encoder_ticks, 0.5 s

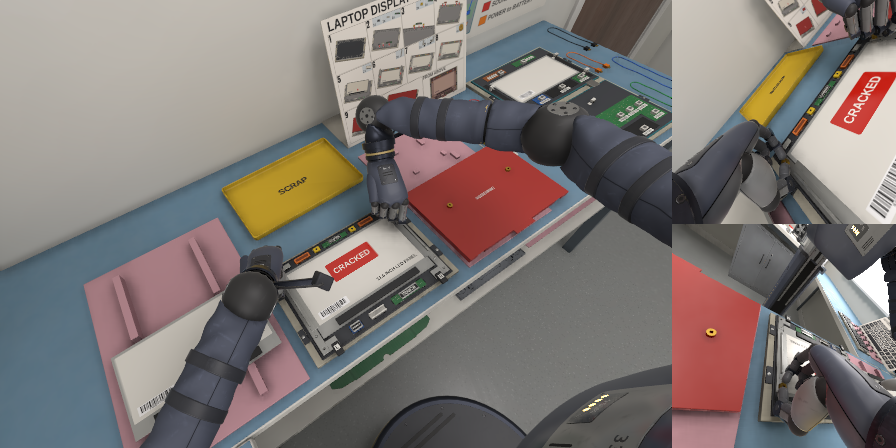R joints 77 20 -90 48 115 -104 -129, 542 -157 2, -5 3 -100, -93 37 6, 1, tips 17 35 106, 19 57 108, 7 45 63, -10 43 56, -22 41 51. L joints 49 42 -62 107 39 -61 35, 554 122 2, 6 -3 -100, -90 44 -6, 0, tips 17 -36 106, 18 -57 108, 6 -45 63, -10 -42 56, -22 -42 51. Torso joints 643. Base. Camera 216 185 634, 50 -30 -82, -57 -82 -5
2922,2270,1021,2592,3359,866,585,1,17,35,106,19,57,108,7,45,63,-10,43,56,-22,41,51,2603,2528,1339,3269,2495,1351,2443,0,17,-36,106,18,-57,108,6,-45,63,-10,-42,56,-22,-42,51,643,0,0,2048

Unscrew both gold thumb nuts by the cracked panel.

2901,2343,1059,2667,3396,969,763,5,18,31,107,19,59,108,7,44,63,-10,43,56,-21,41,52,2687,2563,1255,3207,2727,1476,2166,5,18,-33,106,18,-60,108,6,-44,63,-10,-42,56,-22,-42,51,643,0,0,2048
